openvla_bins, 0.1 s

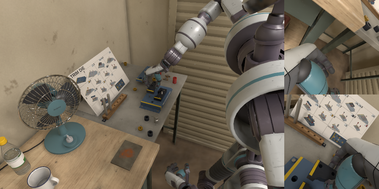R 69 -59 1257, 4 78 62, -91 -23 35, 30, tips 22 33 153, 29 84 154, 6 84 154. L 200 375 993, 48 -19 85, 82 -25 -52, 40, tips 21 -27 153, 30 -88 155, 6 -88 154. Base. Camera 1695, -4 -78 -62

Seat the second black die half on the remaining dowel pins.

127 129 129 128 127 127 33 128 128 128 128 128 128 128 128 128 128 128 128 128 128 128 87 128 128 128 128 128 128 128 128 128 128 128 128
